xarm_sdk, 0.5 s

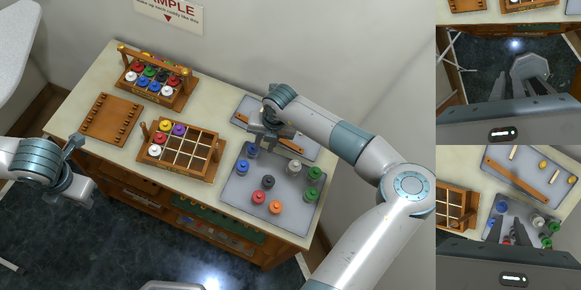R 642 -280 119, 0 1 -100, -10 -99 -1, 30. L 392 180 247, 0 0 -100, -23 -97 0, 17. Base. Camera 175 -137 1087, 43 0 -90, 7 -100 3
right.set_servo_cartesian([641.6, -280.2, 118.7, -179.6, -0.2, -6.0])
right.set_gripper_position(203)
left.set_servo_cartesian([392.3, 179.7, 247.5, 180.0, 0.0, -13.1])
left.set_gripper_position(113)
base.move(0.0, 0.0, 0.0)

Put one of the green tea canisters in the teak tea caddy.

right.set_servo_cartesian([607.6, -412.9, 115.5, -179.6, -0.1, -9.0])
left.set_servo_cartesian([392.4, 179.3, 247.5, 180.0, 0.0, -13.1])
